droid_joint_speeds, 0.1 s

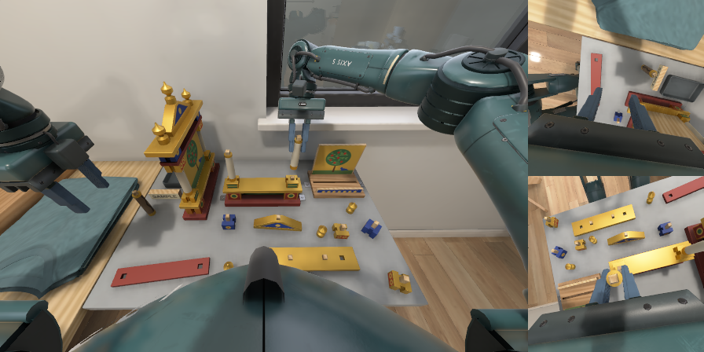R joints 103 11 -106 53 -53 107 -136, 497 -90 206, -47 2 -88, 4 100 1, 20. L joints 112 81 -91 128 -74 104 -41, 318 328 231, 0 0 -100, 100 1 0, 48. Torso joints 303. Base. Head 0 46. Camera 110 0 492, 70 0 -72, 0 -100 0

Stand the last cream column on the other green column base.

[-0.02, -0.03, 0.00, -0.07, -0.01, 0.01, -0.04, 0.89, 0.00, 0.01, 0.00, 0.00, 0.00, 0.00, -0.01, 0.56, 0.000, 0.000, 0.000, 0.00, 0.00, 0.00]
